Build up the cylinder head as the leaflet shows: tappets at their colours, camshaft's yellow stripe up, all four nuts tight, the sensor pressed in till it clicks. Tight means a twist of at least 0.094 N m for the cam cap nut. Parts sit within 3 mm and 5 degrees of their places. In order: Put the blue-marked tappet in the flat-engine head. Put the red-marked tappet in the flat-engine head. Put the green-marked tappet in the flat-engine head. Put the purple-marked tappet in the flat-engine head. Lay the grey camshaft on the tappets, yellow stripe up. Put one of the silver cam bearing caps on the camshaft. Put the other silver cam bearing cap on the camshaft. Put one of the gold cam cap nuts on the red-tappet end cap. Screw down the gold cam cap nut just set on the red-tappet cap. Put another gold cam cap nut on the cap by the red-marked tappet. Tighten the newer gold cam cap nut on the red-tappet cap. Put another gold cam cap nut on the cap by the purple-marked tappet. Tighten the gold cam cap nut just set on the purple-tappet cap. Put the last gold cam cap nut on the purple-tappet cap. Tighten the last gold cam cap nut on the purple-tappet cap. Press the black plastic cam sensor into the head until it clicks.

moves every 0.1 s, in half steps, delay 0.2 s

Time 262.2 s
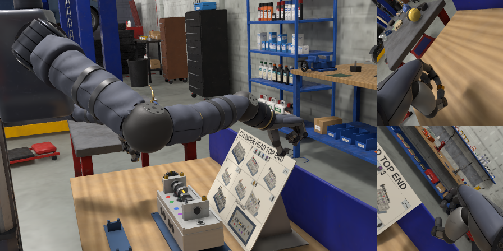C513 R564586535538592509573465559011t517528607i517566608m506543574r491540566l479539559e477546454 L448623642500600500484500401002t518466606i518442608m506455563r490457556l478458551e377572661

L543492425499540498500e545514483
L542492424500540500500e544516478
L542492421500538500500e546516474
L543492418499538498500e547514473
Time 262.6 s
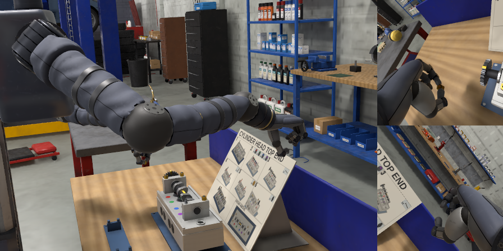C513 R564586535538592509573465559011t517528607i517566608m506543574r491540566l479539559e477546454 L457621626500600500456500410002t518466606i518442608m506455563r490457556l478458551e387575657

L544494417499540498500e549512472
L544494414498540501500e554512468
L548494412498538501500i502508495e556510464
L550494408499538498500e558508460
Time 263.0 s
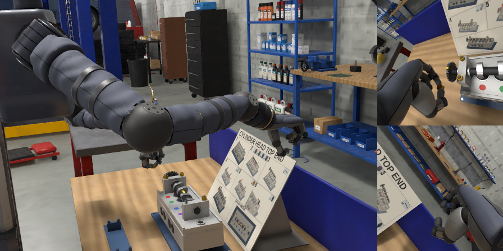C513 R564586535538592509573465559011t517528607i517566608m506543574r491540566l479539559e477546454 L466619609500600500432500427002t518466606i518442608m506455563r490457556l478458551e398578651

L549496403499540498500e559506456
L547496402500538500500e560504450
L548498399500536500500e560500447
L548502399499536498500e558498444
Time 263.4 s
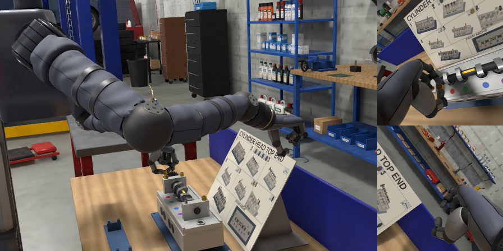C513 R564586535538592509573465559011t517528607i517566608m506543574r491540566l479539559e477546455 L477618588500600500414500450002t518466606i519443608m506455563r490457556l478458551e411579641

L546504400497534500500e554496442
L543506405497530500500e548494442
L534510414499528498500e540492448
L520518438499522498500
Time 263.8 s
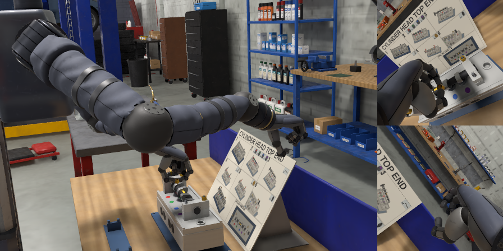C513 R564586535538592509573465559011t517528607i517566608m506543574r491540566l479539559e477546455 L487619567500600500404500473002t518466606i519443608m506455563r490457556l478458551e423578628

L508522461500514500500
L499516483498508501500
hold
L498500501499500498500
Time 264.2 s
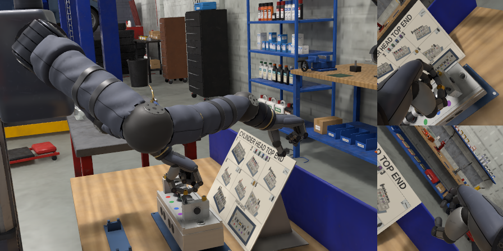C513 R564586535538592509573465559011t517528607i517566608m506543574r491540566l479539559e477546455 L491623555500600501401500487002t518466606i519443608m506455563r490457556l478458551e426578622

hold
hold
L501502502t501493497i501509495
L502506503t501492496
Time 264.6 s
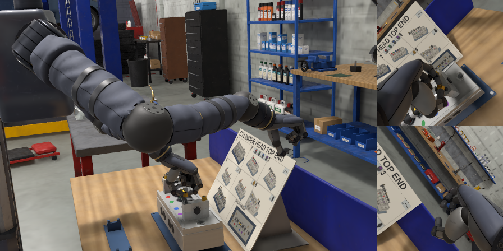C513 R564586535538592509573465559011t517528607i517566608m506543574r491540566l479539559e477546455 L491623555500600500401500488002t518466606i519443608m506455563r490457556l478458551e426578623

L501512502
L500516500i502510494
L500516500
L500516500500506500500
